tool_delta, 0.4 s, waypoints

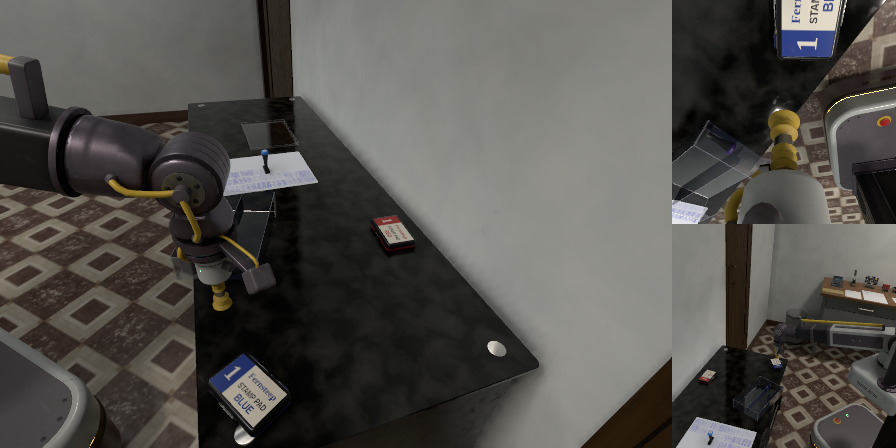R -139 361 315, 0 100 0, -44 0 -90, 40. Camera 471, 2 58 81, 100 -3 0

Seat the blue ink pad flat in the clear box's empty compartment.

R561544566500500501500
